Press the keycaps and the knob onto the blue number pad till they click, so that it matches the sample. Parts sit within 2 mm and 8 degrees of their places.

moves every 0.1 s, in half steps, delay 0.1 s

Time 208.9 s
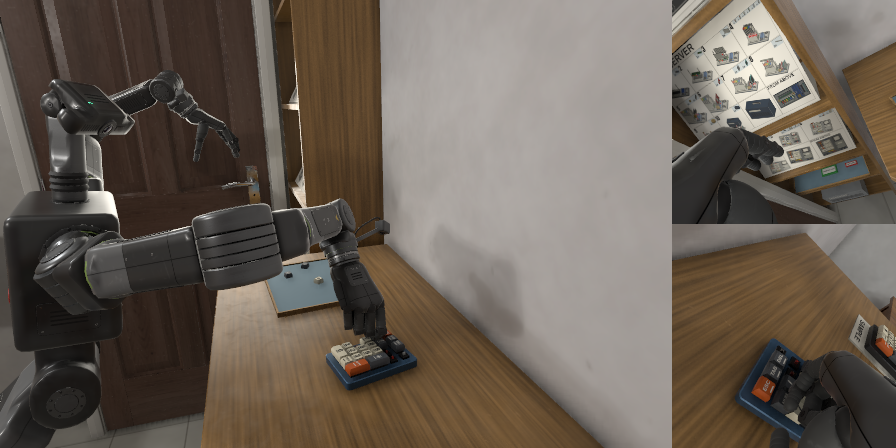C517 R511609415498600506542506410007t518531607i518562605m507544573r490540565l479539559e470545365 L414539549500600500413500451096t515512623i521394624m504394625r487393622l472396602e318513553

R498486502i499504505e498490504
R494476517500498502500i499503503
R485468536500494500500i499502501
R472464569498490500500i500499498l500500501
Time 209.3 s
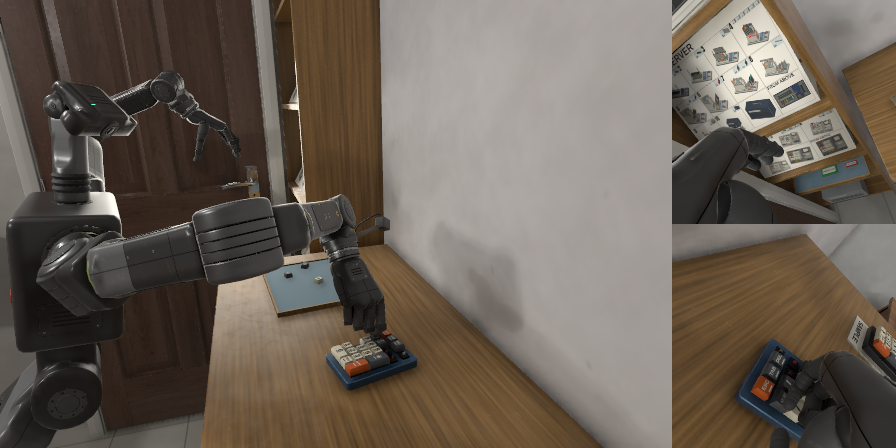C517 R510606418497600506543507410009t518531607i517566611m507544573r490540565l479540559e470542368 L414539549500600500413500451096t515512623i521394624m504394625r487393622l472396602e318514553

R463468596498486498500i501498497r500500501
R458480612498484498500m500499501e516474589
R457492617498482498500e514478601
R455498615498482498500e502468610
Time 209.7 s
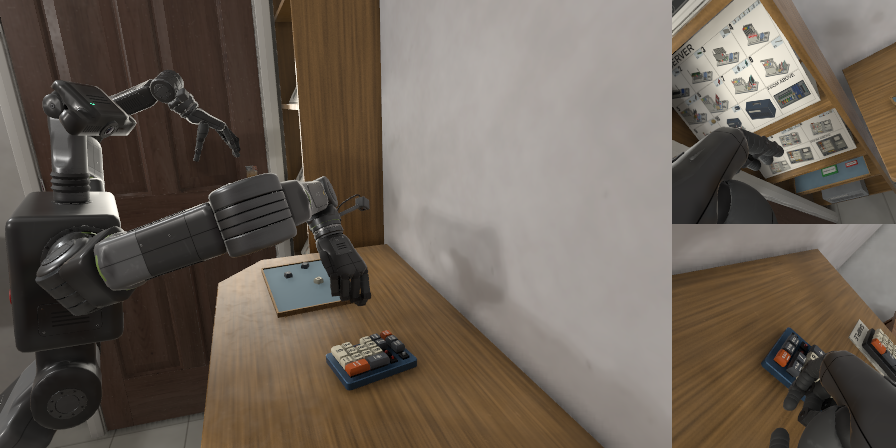C517 R504601435498600504551505414009t518530607i518564608m507544574r490540566l479539559e473538380 L414539549500600500413500451096t515512623i521394624m504394625r487393622l472396602e318513553

R455500613498482500500e494468607
R457496615498482498500e490480607
R457500615498482498500e488496608
R458516610500484498500
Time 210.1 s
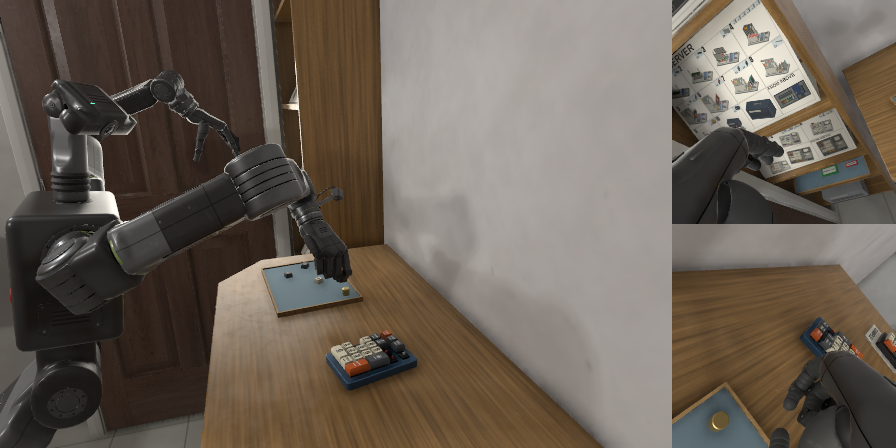C517 R494601461498600501562502422008t518530607i518564608m507543574r490540566l479539560e472532404 L414539549500600500413500451096t515512623i521394624m504394625r487393622l472396602e318513553

R460528604500484498500
R469534577500488498500
R480532548500492498500
R492524519
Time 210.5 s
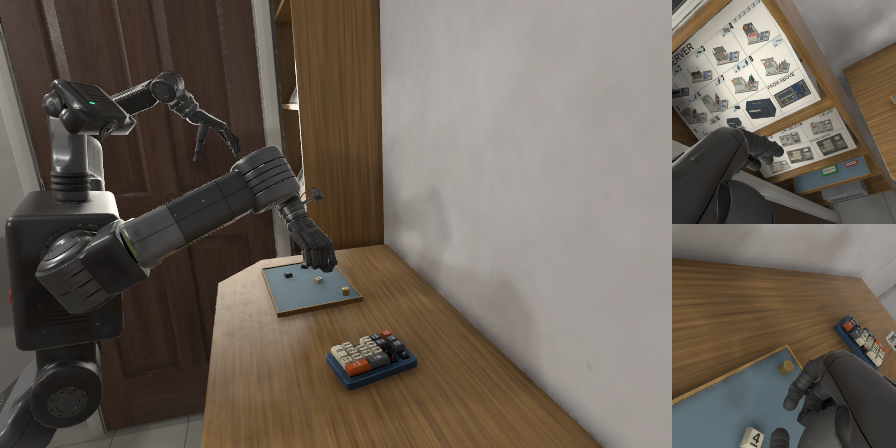C517 R486607484500600500571500430008t518530607i518564608m507543574r490540566l479539560e469538427 L414539550500600500413500451096t515512623i521394624m504394625r487393622l472396602e318513553

R496516502502498500500
R500506496
R500502496
hold
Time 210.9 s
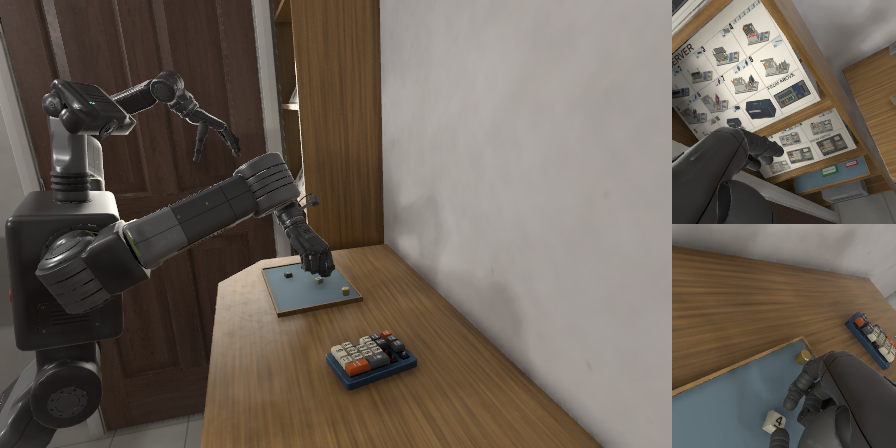C517 R485610485500600500572500431008t518530607i518564608m507543574r490540566l479539560e469539428 L414539549500600500413500451096t515512623i521394624m504394625r487393622l472396602e318513553

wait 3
R500498496
hold
R500498496
hold
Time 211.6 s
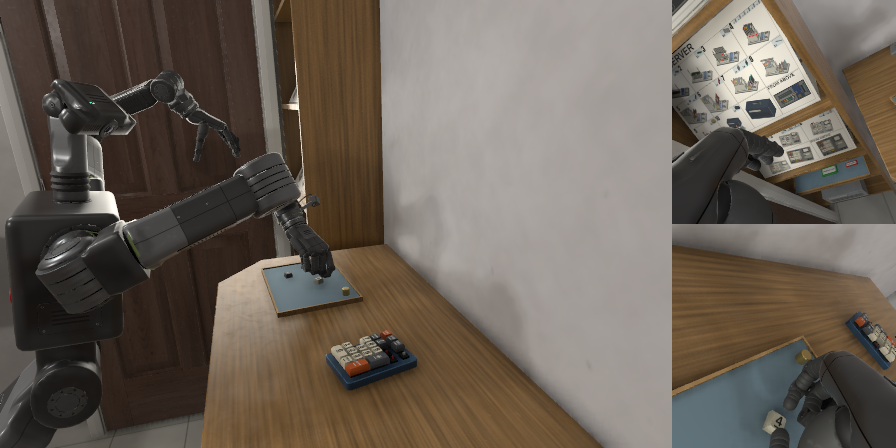C517 R485611485500600500572500431008t518530607i518564608m507543574r490540566l479539560e469539428 L414539549500600500413500451096t515512623i521394624m504394625r487393622l472396602e318513553

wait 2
R500508498
R500516498
R500516498
R500508498e498500504
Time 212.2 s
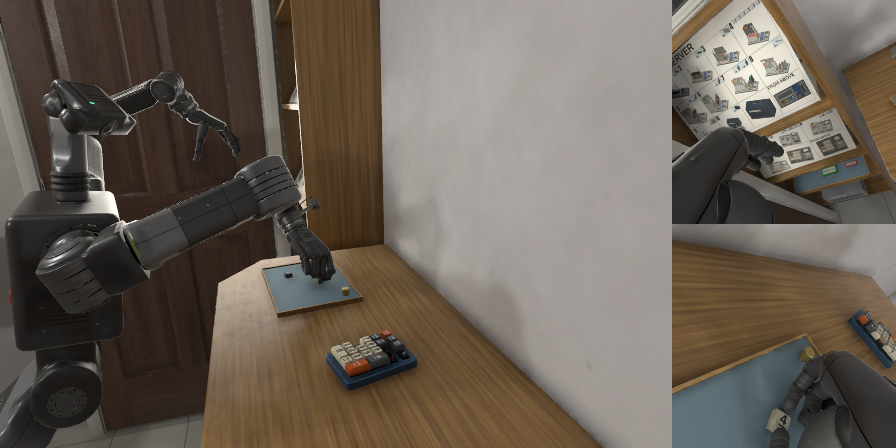C517 R485613485500600500572500431008t518530607i518564608m507543574r490540566l479539560e470541428 L414539549500600500413500451096t515512623i521394624m504394625r487393622l472396602e318513553

hold
hold
hold
Rt500502500i500497500
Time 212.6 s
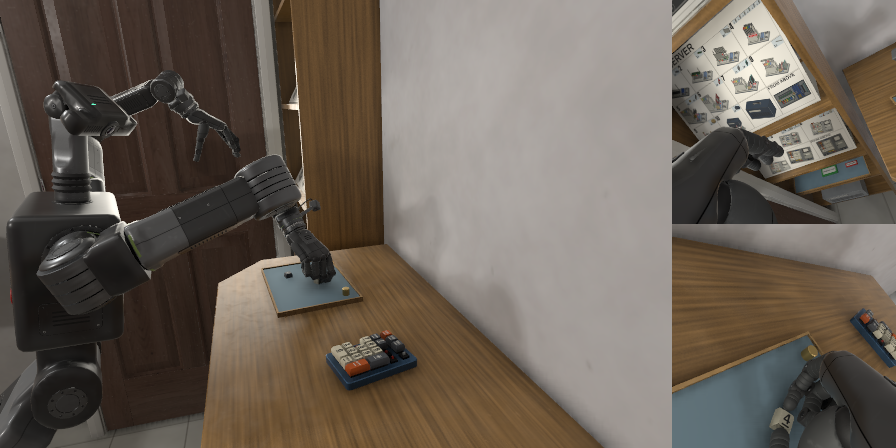C517 R485614485500600500572500431008t518530607i518564608m507543574r490540566l479539560e469540428 L414539549500600500413500451096t515512623i521394624m504394625r487393622l472396602e318514553

Rt499504500i500495500
hold
Rt500503500i501495500
Rt501501498i501497498
Rt501505496i501494496m500500497r500500497l500500498
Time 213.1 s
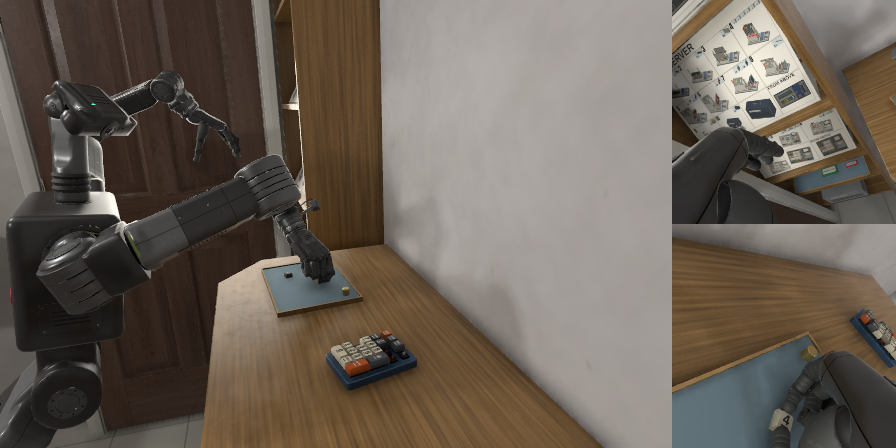C517 R485614485500600500572500431005t517532607i518561609m507543574r490540566l479539560e469540428 L414539549500600500413500451096t515512623i521394624m504394625r487393622l472396602e318514553

Rt501509494i502491494
Rm500500497r500500497l501500497
Rt501511495i502490495m500500497r500500497
Rm500500497r500500497l501501498
